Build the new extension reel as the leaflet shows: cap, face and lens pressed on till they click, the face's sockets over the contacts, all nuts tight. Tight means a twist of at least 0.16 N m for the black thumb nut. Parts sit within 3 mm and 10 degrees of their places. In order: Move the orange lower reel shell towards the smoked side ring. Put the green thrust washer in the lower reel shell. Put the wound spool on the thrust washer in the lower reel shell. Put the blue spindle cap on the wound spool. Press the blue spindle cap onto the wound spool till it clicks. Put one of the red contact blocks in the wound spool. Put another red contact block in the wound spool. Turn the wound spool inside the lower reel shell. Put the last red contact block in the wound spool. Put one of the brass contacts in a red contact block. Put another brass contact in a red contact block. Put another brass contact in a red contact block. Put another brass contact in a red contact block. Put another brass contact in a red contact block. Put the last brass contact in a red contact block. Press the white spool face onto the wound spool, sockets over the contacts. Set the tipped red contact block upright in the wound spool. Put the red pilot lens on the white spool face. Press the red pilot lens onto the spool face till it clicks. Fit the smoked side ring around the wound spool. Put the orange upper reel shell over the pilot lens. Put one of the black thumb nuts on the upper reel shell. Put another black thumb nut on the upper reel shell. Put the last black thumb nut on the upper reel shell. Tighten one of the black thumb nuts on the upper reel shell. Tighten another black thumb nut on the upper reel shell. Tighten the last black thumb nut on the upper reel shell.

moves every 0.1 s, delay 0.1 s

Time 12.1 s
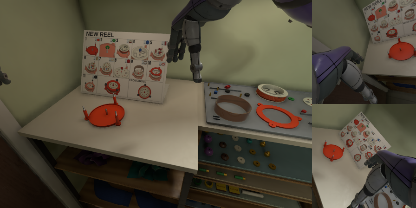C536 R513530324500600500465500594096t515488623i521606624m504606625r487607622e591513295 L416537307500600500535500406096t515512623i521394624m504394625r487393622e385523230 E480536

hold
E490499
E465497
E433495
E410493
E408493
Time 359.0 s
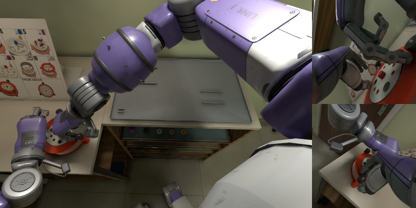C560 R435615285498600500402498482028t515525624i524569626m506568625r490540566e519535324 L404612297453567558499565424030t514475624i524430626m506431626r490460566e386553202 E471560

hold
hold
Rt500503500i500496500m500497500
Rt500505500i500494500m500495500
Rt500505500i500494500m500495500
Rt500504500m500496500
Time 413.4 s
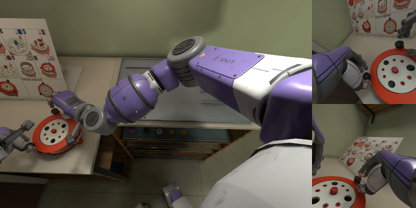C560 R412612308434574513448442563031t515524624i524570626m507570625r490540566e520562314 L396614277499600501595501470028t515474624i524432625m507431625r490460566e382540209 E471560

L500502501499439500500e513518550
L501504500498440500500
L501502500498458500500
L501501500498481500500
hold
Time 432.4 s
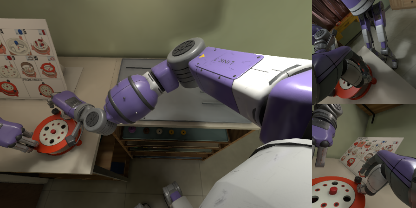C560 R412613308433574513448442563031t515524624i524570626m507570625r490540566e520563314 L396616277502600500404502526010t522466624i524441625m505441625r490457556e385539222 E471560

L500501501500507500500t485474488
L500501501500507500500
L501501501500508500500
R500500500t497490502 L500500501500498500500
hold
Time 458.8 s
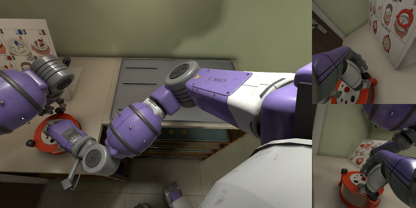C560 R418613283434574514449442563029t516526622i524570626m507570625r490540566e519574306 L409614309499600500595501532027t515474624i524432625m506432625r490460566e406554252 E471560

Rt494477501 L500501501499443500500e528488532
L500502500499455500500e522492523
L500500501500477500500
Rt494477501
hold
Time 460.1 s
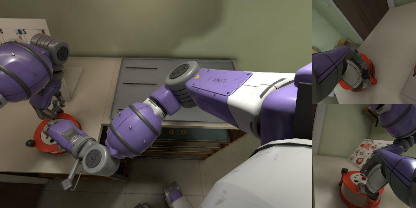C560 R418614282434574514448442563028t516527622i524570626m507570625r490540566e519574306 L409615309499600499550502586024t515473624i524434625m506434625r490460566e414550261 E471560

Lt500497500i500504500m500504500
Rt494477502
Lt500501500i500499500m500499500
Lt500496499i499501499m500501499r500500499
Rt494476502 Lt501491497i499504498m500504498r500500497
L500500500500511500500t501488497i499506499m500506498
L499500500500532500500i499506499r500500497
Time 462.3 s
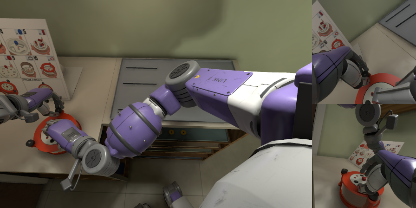C560 R418613282434574514448442563029t515526624i524570626m507570625r490540566e519573306 L409615309500600502488502401014t515467623i524438625m506438625r490457556e385522228 E471560

Rt493471500 L499500501500515499500e514470526
L497500502501508501500
hold
hold
Rt493470500 Lt501489497e500501499
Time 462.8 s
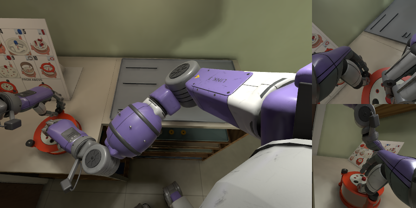C560 R418613282434574514449442563029t515526624i524570626m507570625r490540566e519573306 L409615309500600503470503405014t515468624i524438625m506439625r490457556e388514235 E471560

L498501503499503501500t500495498i500503499m500503499e495512491
L497500502499505500500t499500500i500499500m500499500e491522483
L498499501499501499500t499500500
L498499500499495499500t499501500i500498500m500497500e502494504
L500499501500491500500t500502500i500498500m500498500
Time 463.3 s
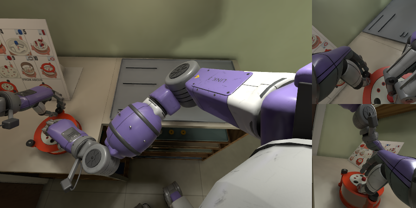C560 R418613283434574514449442563030t515526624i524570626m507570625r490540566e519573306 L409615309501600501468501405017t515470624i524437625m506438625r490457556e387517233 E471560

L501500500500489500500t500503500i500497500m500496500
L500499501500489500500t500503500i499497500
Rt492471499 L498500500500487500500
L499500501500480500500t500502500m500498500r500502504
L499501500500472500500i500499500m500498500r500501505
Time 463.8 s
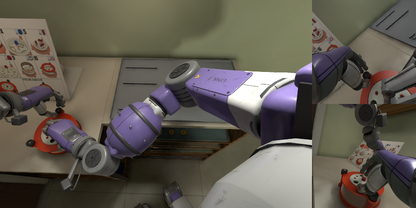C560 R418613283434574513448442563030t516525623i524570626m507570625r490540566e519573306 L409614309500600501488501401025t515473624i523433625m506434625r490457556e384526226 E471560

L499500501500469500500r500501505
Rt492473500 L499500501501472501500t500501500r500501506e502515502
Rt493473500 L500500501501483501500i500499500
Rt493474500 Lr500501503
Rt493475500
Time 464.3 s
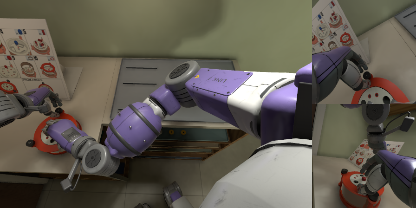C560 R418613282434574513448442563030t516525623i524570626m507570625r490540566e519573306 L409614309499600501529502404028t515475624i523432625m506432625r490460565e384533225 E471560

Rt493476500 Lr500500501
Rt493477500
Rt493477501
Rt493478501
Rt493479501 Le500503498
Le500512494
Rt493479501 Le500520490
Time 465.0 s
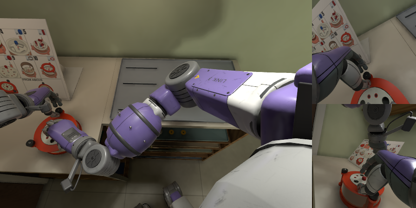C560 R418614282434574513448442563029t516526622i524570626m507570625r490540566e519574306 L409614309499600501529502404028t515475624i523431625m506432625r490460566e384535224 E471560

Rt493480501 Le501525488
Le503524488
Rt493480502 Le504524489
Le505524490
Le506525491
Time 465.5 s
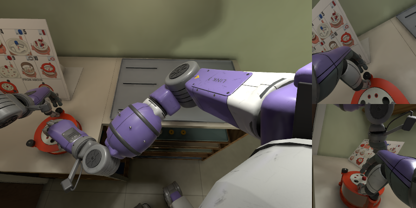C560 R418614282434574513448442563029t515527622i524570626m507570625r490540566e519574306 L409614309499600501529501404028t515475624i523431625m506432625r490460566e386547219 E471560

Rt493480502 Le507525491
Le508525492
Le508522493
hold
Rt493480502
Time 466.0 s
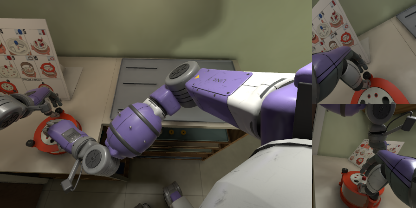C560 R418613282434574513448442563028t515527622i524570626m507570625r490540566e519574306 L409614309499600501529501404028t515475624i523431625m506432625r490460566e389557215 E471560

hold
Rt493479502
hold
Rt493478503 L499501500500491500500t500499500
L500501500500473500500t501494499i500502500m500502500r500500499
L501501501500458500500t500499500i501500500m501500500r500500501
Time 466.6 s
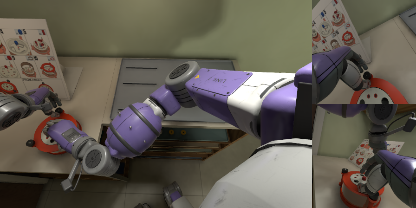C560 R418613282434574513448442563027t515528624i524570626m507570625r490540566e519574306 L409614309499600501544501410026t515473624i523432625m506432625r490460566e391560217 E471560

Rt493477501 L500500502500452500500t500502500r500500501
Rt493476501 L500501501499451500500m500499501
Rt493475501 L500501501499450501500e528517539
L500501501499449501500i499500500r500500499
Rt493474500 L499501501500450501500t500500501e532510540
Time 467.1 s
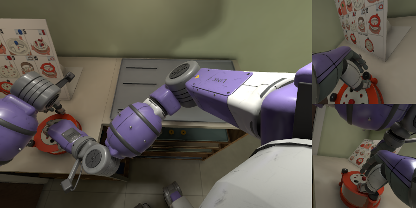C560 R418613282434574513448442563028t515527624i524570626m507570625r490540566e519573306 L409614310499600500597501475028t515475624i524431625m506432626r490460566e403570234 E471560

L500503501499460501500e522501533
Rt493474500 L500502501499478501500
hold
Rt493473500 L499500500500499500500
hold
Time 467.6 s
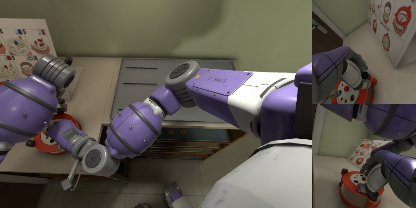C560 R418613282434574513448442563028t515527624i524570626m507570625r490540566e519573306 L409614310498600499599502512028t515475625i523431625m506432626r490460566e409570242 E471560

Rt493473500 Lt500494500i500504501m500506500
Rt493473500 Li500504501
Rt493473500 Lt500494500i500505500m500505500
Lt500497499i500502499m500501499
L499501500500509500500t500493497i500503498m500502498r500500498
L499501500500529500500t501489496i500504498m500504497r500500497e480493480
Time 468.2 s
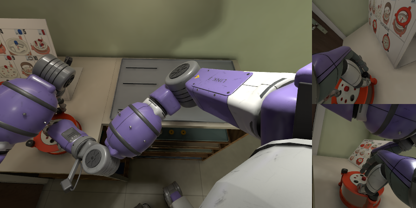C560 R418613282434574513448442563029t516526623i524570626m507570625r490540566e519573306 L409614310499600499599502511019t515471625i523437625m506437625r490460566e409570241 E471560

L499501499500545500500t501488496r500500497
L498500499500553500500t500487496i499504499m500505498r500500497
L498500499500554499500r500500497e467480459
L498500500500554499500t499488497r500500497
L498500500500553499500r500499497
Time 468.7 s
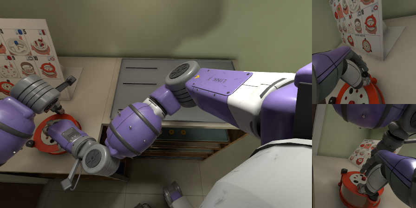C560 R418613282434574513448442563029t516526623i524570626m507570625r490540566e519573306 L409615309499600500577501436015t516469624i523438624m506438624r490460561e394562223 E471560

Rt492474501 L498500500500554499500m500504499r500499497
L498500500500553499500e483473478
L498500500501547499500
L498500501501543499500r500499499e490474498
L497500501501540499500
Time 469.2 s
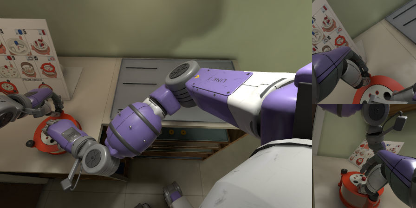C560 R418613283434574513449442563030t515525623i524570626m507570625r490540566e519573306 L410615309500600500499500400015t516468624i523438624m506438625r490459557e386550215 E471560

L497500501500538499500
L497500502500539499500
L498500502500542499500
L498500503501544499500t498489497r500499499
L499500503501549499500
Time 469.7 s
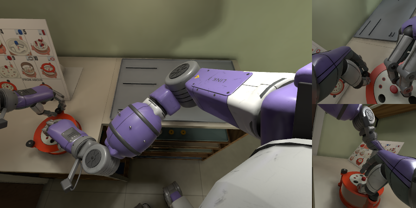C560 R418613283434574514449442563029t515526623i524570626m507570625r490540566e519573306 L409615309501600500435500424015t517468624i523437625m506438625r490458556e387549223 E471560

Rt492474500 L499500503500552499500
L499500503500554499500
L500500503500553499500
L500500503500539500500t497490496i500506498
L501499502500519500500
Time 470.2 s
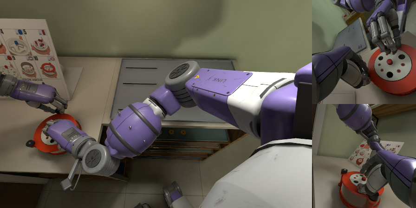C560 R418613282434574514448442563029t515526623i524570626m507570625r490540566e519574306 L409615309502600500400502504015t517468624i523437625m506438625r490457556e400550247 E471560

hold
hold
L500500502499506500500t498491497i499504499
L500499502499507500500t499496499i499502499m500502499
L500499502500487501500t500501500i500499500m500500499e488497487
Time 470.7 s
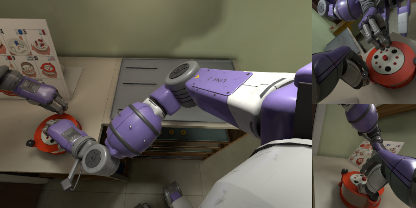C560 R418613283434574513448442563029t515526623i524570626m507570625r490540566e519573306 L409615309502600499401502517016t516468623i524437624m506437625r490457556e403550251 E471560

L499499501500461501500t500501500m500499500
L498499498500446500500t500502500i500499500m500498500
L499499498501444500500t500502500i500498500m500498500e470501440
L499500499501446500500t500502500m500498500
L500501500501450499500
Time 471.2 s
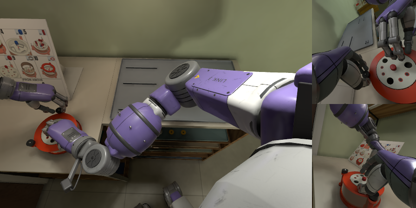C560 R418613283434574513448442563029t515526623i524570626m507570625r490540566e519573306 L409614309500600500415500447021t515471624i524434625m506435625r490457556e389549227 E471560

L500501500501454499500
Rt493473500 L501500500501459499500
L501500500501462500500t500501500m500499500r500501501
Rt493473501 L501500500500463500500
Rt493474501 L501500500500461500500t500502500m500499500r500502505
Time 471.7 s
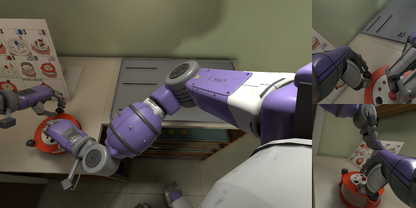C560 R418613282434574513448442563029t515526623i524570626m507570625r490540566e519573306 L409615309500600500474500403023t515472624i524434625m506433625r490457556e385547216 E471560

L500501501501459500500i500499500r500501505
L500501501501455500500t500502501i500499501r500501506
L500500502501448500500r500501505
L500500502500443501500i499499500m500499500r500501504e518525530
Rt494474500 L500501501500442501500
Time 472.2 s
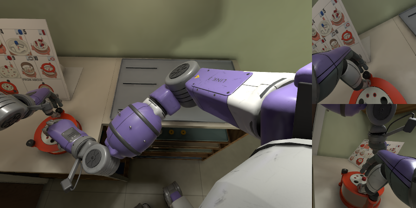C560 R418613283434574513448442563029t515526623i524570626m507570625r490540566e519574306 L409614309500600501551501414027t515474624i524432626m506432625r490460564e390558221 E471560

L500502501499441501500
L499502501499441501500r500500501e534520545
L500502500498456501500
Rt493474501 L501502499498479501500
Rt493475501
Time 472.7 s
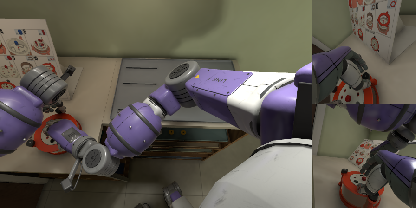C560 R418614283434574513448442563030t516525623i524570626m507570625r490540566e519574306 L409615310499600501599501486028t515474625i523432625m506431625r490460566e403566237 E471560

Rt493475501
Rt493475501 L500501501500500500500t500499500i500499501
L500501501t500494500i500503501m500504501
Li500504500m500504500
L499500500t500495500i500507500m500505500
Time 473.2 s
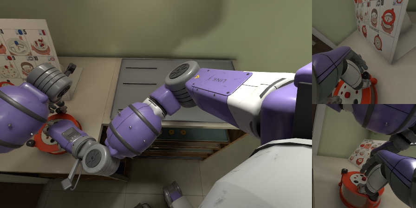C560 R418613283434574513448442563029t515526623i524570626m507570625r490540566e519574306 L409615310498600500599502487023t515472625i523433626m506433626r490460566e403566238 E471560

Lt500498499i500502499m500501499
Lt500493498i500503499m500502499r500500498
Lt501488496i500504498m500504498r500500497
L499501500500514500500t501486495i499505498m500505498r500500497
Rt493475501 L498501500500535500500t501486496i499505499r500500497
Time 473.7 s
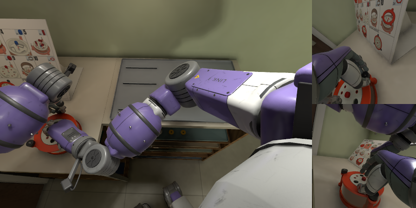C560 R418613282434574513449442563029t516526623i524570626m507570625r490540566e519574306 L410615309498600500598502482016t515469624i523438624m506438624r490460563e402566236 E471560

L498500500500551500500m499505499r500500497e469481462
L498500500500557499500r500500497
L498500500500559499500m500503499r500500497
L498501500500558499500r500499497
Rt493474501 L498501500500553499500e483474477
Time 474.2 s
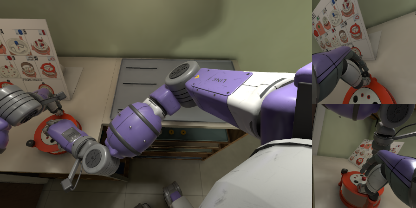C560 R418613283434574514448442563029t515526623i524570626m507570625r490540566e519574306 L409615309499600500542501409015t517468624i523438625m506439624r490460558e389556218 E471560

L498501500500548499500e486471490
L498501500500545499500t498488496i499506498r500499498
L498500501501540499500
Rt493473501 L498500501501537499500
L497500501500536499500r500499499
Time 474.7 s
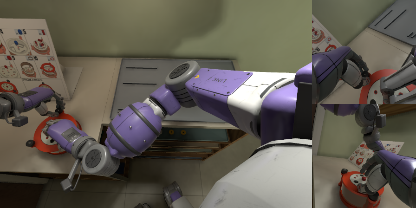C560 R418613282434574513448442563029t515526624i524570626m507570625r490540566e519573306 L409615309500600501468501405015t516468624i523438625m506438624r490458556e385545217 E471560

L497501502500538499500
L498501502500541499500
Rt493472500 L499500502500545499500
L499500502500549499500
L499501502500555499500
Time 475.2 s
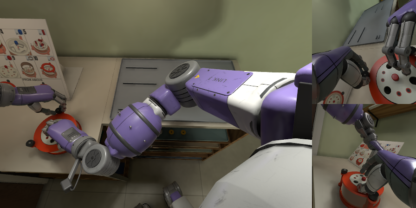C560 R418613282434574514448442563029t515526624i524570626m507570625r490540566e519573306 L409615309501600500412501452015t516467624i523437625m506438624r490457555e390549230 E471560

L499501502500557499500
Rt493472499 L500500502500552499500
L500499502500534500500
R500510500t493471499 Lt498490497i499508498m500504499
Rt493472500
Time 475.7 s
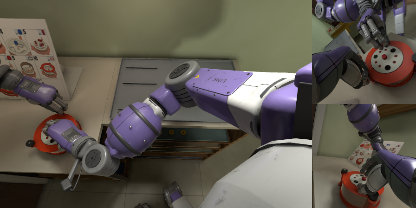C560 R418613282434574513448442563030t516525623i524570626m507570625r490540566e519573306 L409615309502600499402502519015t516467624i524437625m506438624r490457555e402549251 E471560

hold
Rt493473500
Rt493474500 L500500501500501500500t499493498i499505498m500503499
Rt493475500 L500500501500507500500t500498500i500502500m500501500
Rt493476501 L499500501500505500500t500501500i500499500m500499500
Rt493477501 L499500501500482500500t500501500i500499500m500498500e484499481
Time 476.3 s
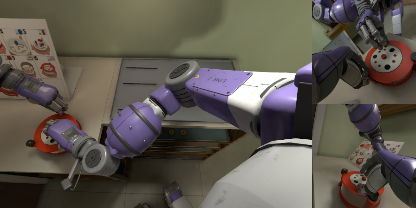C560 R418613283434574514448442563030t516525622i524570626m507570625r490540566e519573306 L409615310502600499403502525016t515468624i524436626m506437625r490457555e404549253 E471560

L499500500500456500500t500502500i500498500m500498500
Rt492477501 L499500498500441500500t500502500i500498500m500497500
L500499498500439500500t500503500i500498500e467500436
Rt493477501 L500499499501445499500
Rt493477501 L500500500501449499500
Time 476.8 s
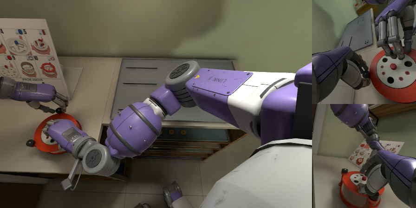C560 R418613283434574513448442563029t515526623i524570626m507570625r490540566e519573306 L409615310500600500415500448023t515471624i524433626m506434625r490457555e389548227 E471560

L501501499501454499500t500502500i500499500m500499500r500502504
L502500499501458499500r500503506
L502500500501462499500t500502500m500499500r500503507
L501501500500463500500r500501506
L501501500500461500500i499500500r500499504
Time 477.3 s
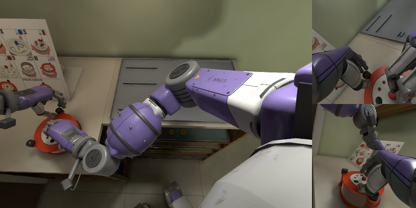C560 R418613282434574513448442563029t515526623i524570626m507570625r490540566e519574306 L409615309500600501473501404026t515474624i524432626m506432625r490461562e385546216 E471560

L500500501501460500500r500499503
Rt493476501 L500500502501457500500
L500500502500450501500
L500501501500443501500e518525529
L500501501500438501500
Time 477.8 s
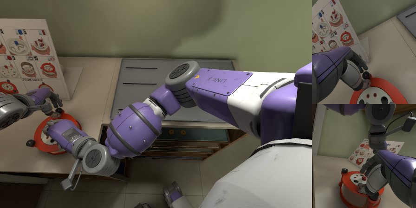C560 R418613283434574513448442563029t515526623i524570626m507570625r490540566e519574306 L409614309500600501549501413027t515474624i523432626m506432625r490460566e390556221 E471560

L499501501500438501500
L500501501499438501500e534521548
Rt493475502 L500501501499439501500
L501502501498441500500e532502548
L502504499498447500500e520479545
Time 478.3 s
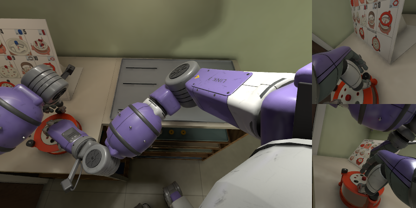C560 R418613282434574513448442563029t515526623i524570626m507570625r490540566e519574306 L409614310499600501600501502027t515474624i523432626m506432625r490460566e405565243 E471560

Rt492475501 L500501500498466501500e508474531
Rt492474500 L498499500499485501500
hold
hold
Lt500499501i500504500m500502501
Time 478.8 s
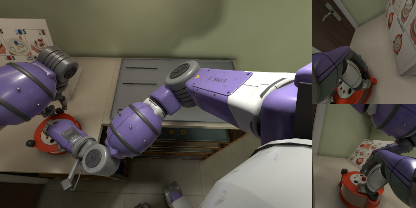C560 R418613282434574513448442563029t515527624i524570626m507570625r490540566e519573306 L409615309498600499591502541027t515474624i523432626m506432625r490460566e407558251 E471560

Rt492473500 Lt500496501i500506500m500504501
Lt500496500i500506499m500505500
Li500502500m500502500
Lt500495499i500503499m500503499r500500499
Lt501490497i500505499m500504498r500500497
Rt492473500 Lt501485496i499507498m500507497
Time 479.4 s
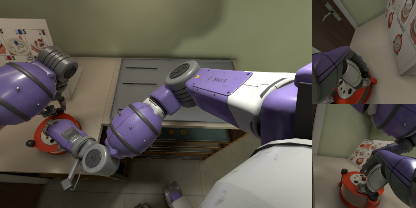C560 R418613282434574513448442563029t515526624i524570626m507570625r490540566e519573306 L409615309498600499592502540016t515469624i524439625m506437625r490460565e407558251 E471560

Lt501487496r500500497
Rt492472500 L499501501500503500500t501487496i499506498r500500497
L499501500500522500500
L499500500500543500500r500500497e473489475
L499500500500555499500
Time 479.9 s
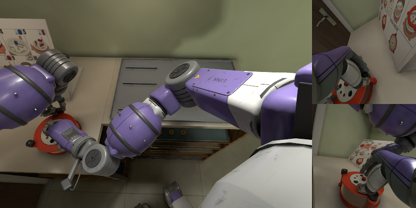C560 R418613282434574513448442563029t515526624i524570626m507570625r490540566e519573306 L409615309498600499599502512014t516468624i524440625m506438625r490460560e402557246 E471560

L499500500500558499500r500499497e466481462
Rt492471499 L498500500500558499500
L498500500500558500500e472479457
L498500500500557499500r500499499
L499501500500557499500e481478464
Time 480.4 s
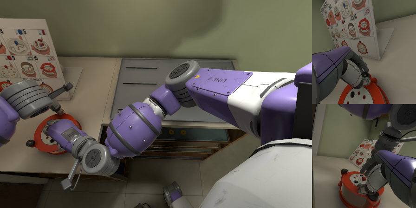C560 R418613283434574513449442563030t515525623i524570626m507570625r490540566e519573306 L409615309499600500563501423014t517469624i524440625m506439625r490458557e388547227 E471560

Rt493474500 L499501499500555499500
Rt493474500 L499501499500552499500t499487496r500499499e489472485
Rt493475500 L498501500501543499500
Rt493476500 L498500500501534499500
Rt493477500 L498500500500528499500
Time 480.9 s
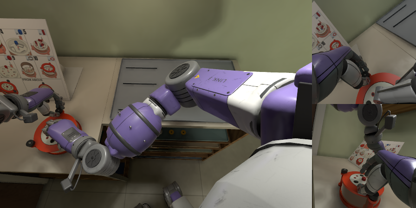C560 R418613283434574513448442563030t516525622i524570626m507570625r490540566e519573306 L409615309500600501487501401014t516468624i524440625m506438625r490457556e384535221 E471560

Rt493478501 L498501501500526499500
Rt493479501 L497501502500526499500
Rt493480501 L498500502500529500500e504521502
L498500502500533500500e507532503
L498500501500534499500e510532509
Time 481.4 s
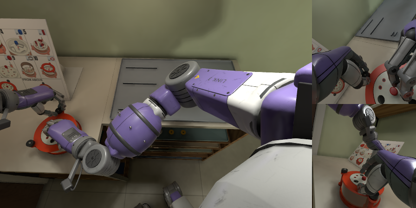C560 R418614283434574513448442563029t516526622i524570626m507570625r490540566e519574306 L409615309500600500440500420014t517468624i524439625m506438625r490457556e385540223 E471560

L498501501500542499500
Rt493480502 L498501502500550499500t498488496i499507498
L499500502500556499500
Rt493481502 L500500502500557499500
L500500502500540499500
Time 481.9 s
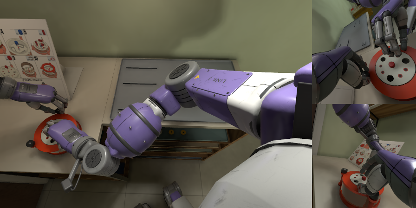C560 R418614282434574513448442563029t516526622i524570626m507570625r490540566e519574306 L409615309502600500400502492014t516467624i524439625m506438625r490457556e396548243 E471560

L500500502499519500500
Rt493480502
L500500501
hold
Rt493479502 Lt498491497i498506498m500505498
